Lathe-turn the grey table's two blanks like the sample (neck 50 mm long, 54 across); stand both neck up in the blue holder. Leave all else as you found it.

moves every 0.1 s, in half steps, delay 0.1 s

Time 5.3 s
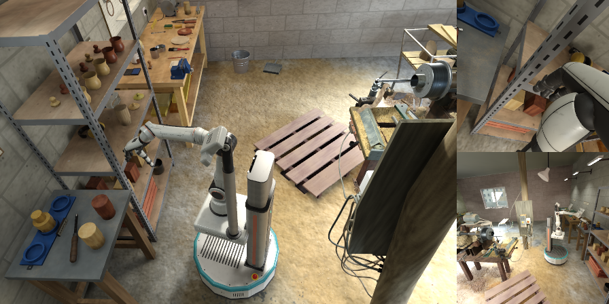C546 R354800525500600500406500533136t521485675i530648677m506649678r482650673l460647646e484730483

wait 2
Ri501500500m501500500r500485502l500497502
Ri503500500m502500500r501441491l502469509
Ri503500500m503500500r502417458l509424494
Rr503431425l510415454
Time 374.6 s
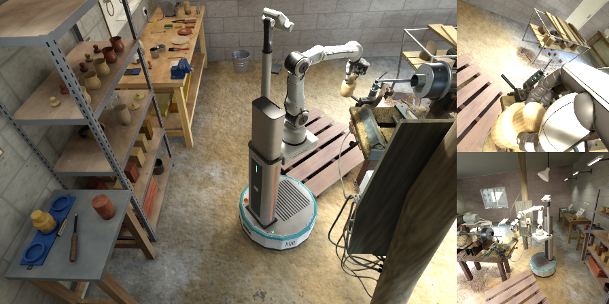C546 R688758651502600500572498569046t521532676i534600678m508598678r486561580l469559573e577681572

B499500498
B495499493
B489498485
B483497477
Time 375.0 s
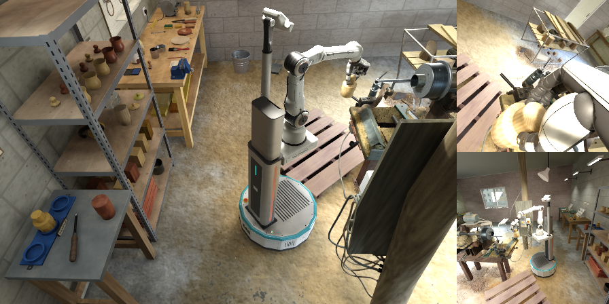C546 R688758648502600500573499568046t521532676i534600678m508598678r486561580l469559573e577681571

B478496470
B474496463
B469495456
B463495449
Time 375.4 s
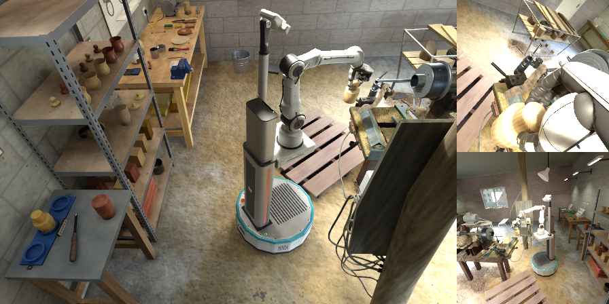C546 R687758626502600499581499559046t521532676i534600678m508598678r486561580l469559573e567681563

Rt502528493i498485496m500486495 B458494442
B455494437
R497496499 B452494433
B449494429
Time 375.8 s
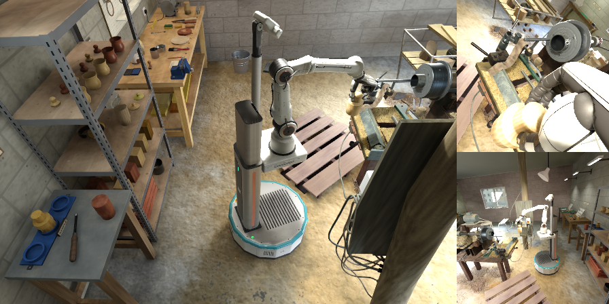C546 R680758592502600499590499543046t521531676i534600678m509598678r486561580l469559573e550681552

B447493425
R497496499 B444493421
B444493421
B442493419
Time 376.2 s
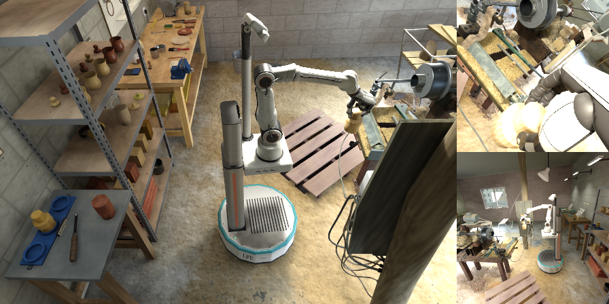C546 R666758556502600499597499523046t521531676i534600678m509598678r486561580l469559573e534681546

B442493418
B441493418
B442494419
B444494421
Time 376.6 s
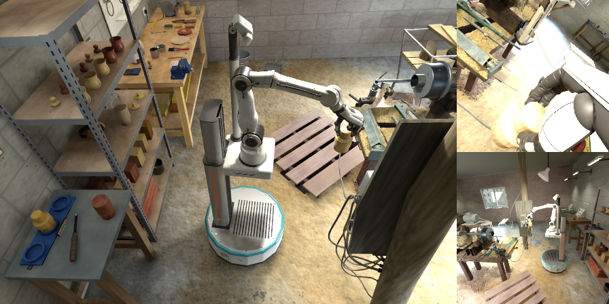C546 R639758519501600499600499498046t521531676i534599678m509598678r486561580l469559573e508681541

B445493422
B446493425
B449493430
B453494434
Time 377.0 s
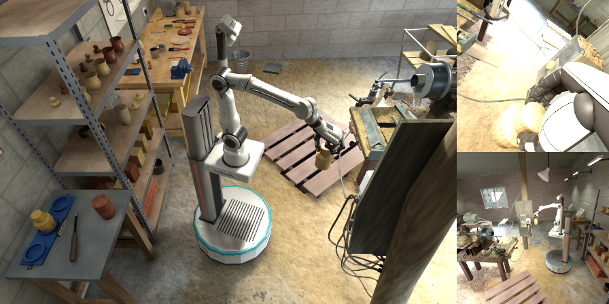C546 R606758491501600499597498475046t521531676i534600678m509598678r486561580l469559573e484681543

B458494440
B461495444
B465495450
B470495458
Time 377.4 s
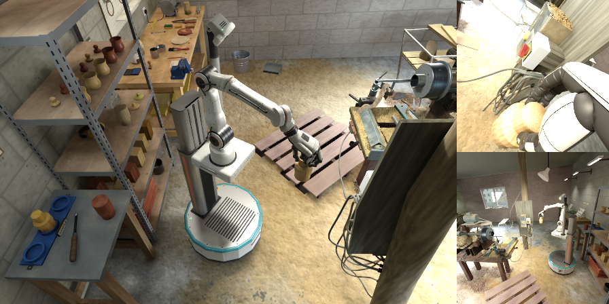C546 R577758475501600498591498458046t521531676i533599678m509598678r486561580l469559573e465681549

B474496464
B480497472
B486498480
B491498488
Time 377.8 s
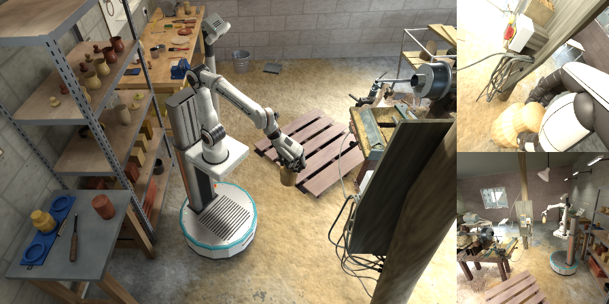C546 R558758469501600498586498448046t521531676i533599678m509598678r486561580l469559573e453681555

B497499495
B501500496
R500498500501500502500 B503500493
B505501488
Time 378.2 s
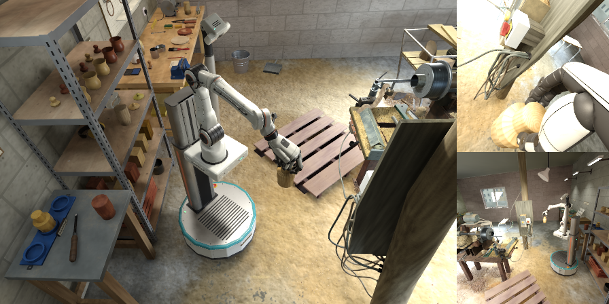C546 R556758467500600498585499447046t521531676i534599678m509598678r486561580l469559573e453681555

R497496499 B508501483
B510501478
B512501473
B514501468
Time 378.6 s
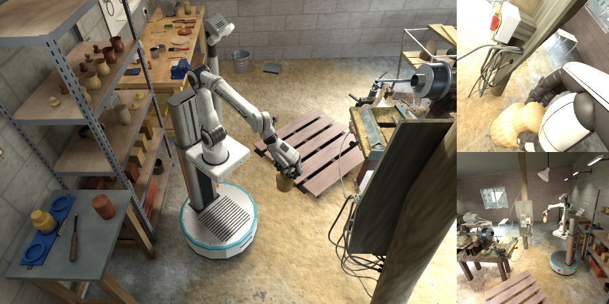C546 R553758458500600498581499441046t521531676i533599678m509598678r486561580l469559573e456681552

B516502464
B517502459
B520502454
B522502451
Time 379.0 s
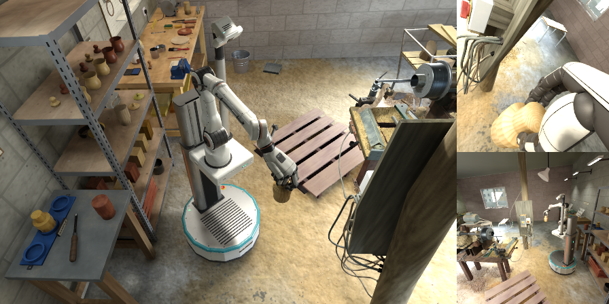C546 R547758441500600498573499432046t521531676i534599678m509598678r486561580l469559573e462681547

B524502446
B524502443
B527502437
B528502435
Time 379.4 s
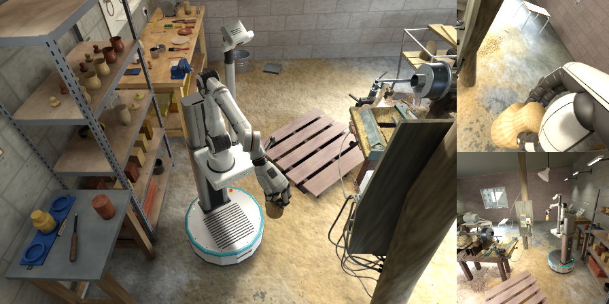C546 R534758419499600498560499420046t521531676i534599678m509598678r486561580l469559573e469681538

B530502432
B531502429
B532502427
B533502424
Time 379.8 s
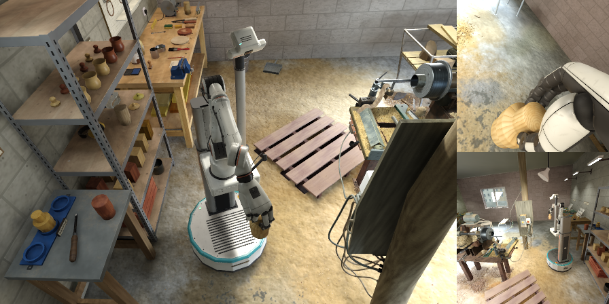C546 R516758398499600499544499410046t521531676i534599678m509598678r486561580l469559573e473681529

B534502420
B535502420
Rt503528493i497484496 B536502417
B536502417
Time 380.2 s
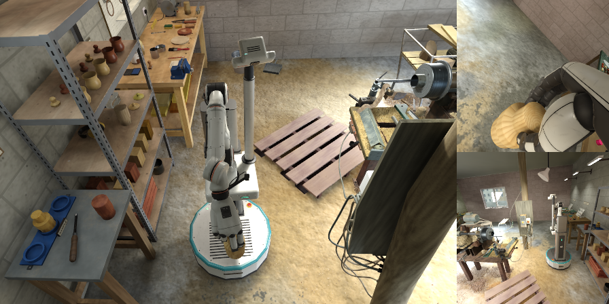C546 R487758377499600499521499402046t521531676i533599678m509598678r486561580l469559573e478681514

B537501416
R498496501 B537502416
B537502415
B537502413
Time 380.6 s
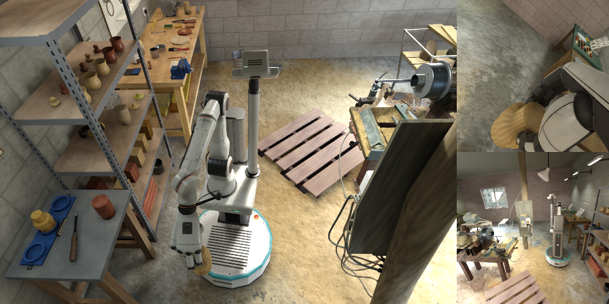C546 R447758362499600499492499400046t522531676i533600678m509598678r486561580l469559573e477681494

B537502415
B537502415
B537502416
B537502416
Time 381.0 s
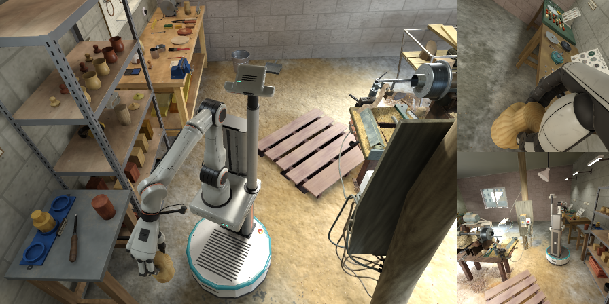C546 R410758359499600500467499406046t522531676i532600678m508598678r486561580l469559573e473681478

B536502417
B534502421
B534502421
B533502425
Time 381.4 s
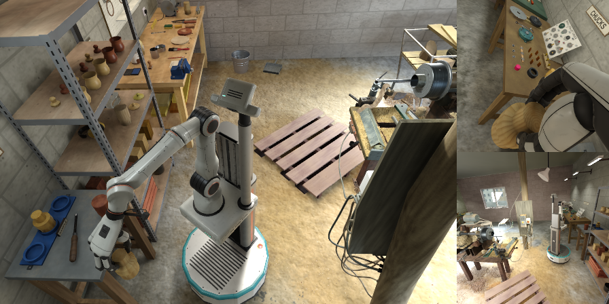C546 R374758364498600500444499417046t522531676i532600678m508598678r486561580l469559573e464681465

B532502426
Rt501528493i499484496 B531502429
B529502433
B528502436
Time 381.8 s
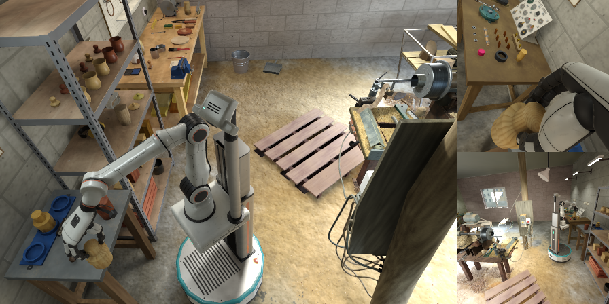C546 R344758377499600500428499431046t522531676i533599678m509598678r486561580l469559573e455681455

B527502438
B525502442
B523502446
B521502451
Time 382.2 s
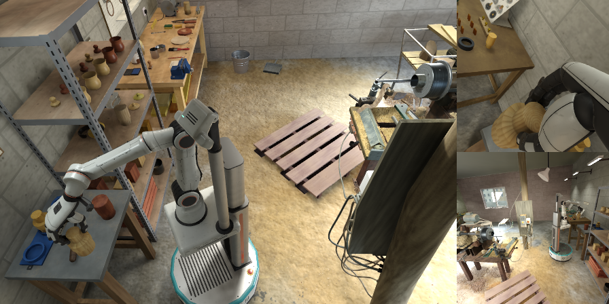C546 R323758392499600501417499445046t522531676i533599678m509598678r486561580l469559573e445681449

B520501455
B518501459
B516502463
B514502468
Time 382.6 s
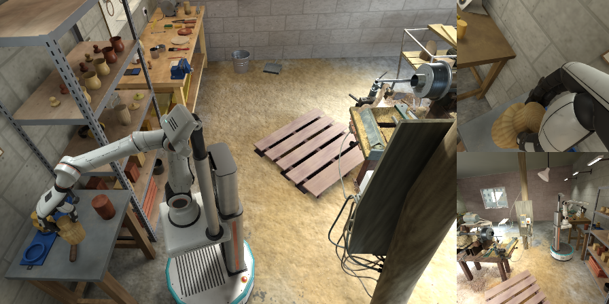C546 R310758403499600501411499455046t522531676i533599678m509598678r486561580l469559573e439681447

B512501473
B509501479
B507501484
B505501488
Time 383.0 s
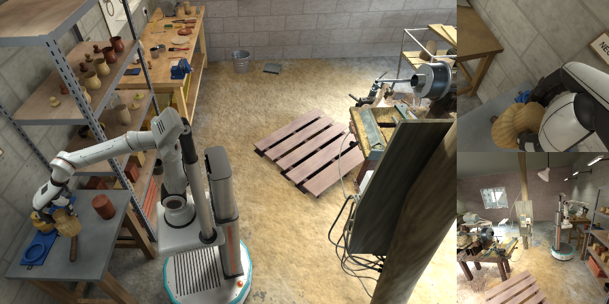C546 R303758411499600501408499462046t522531676i533599678m509598678r486561580l469559573e434681445

B503500493
hold
hold
hold
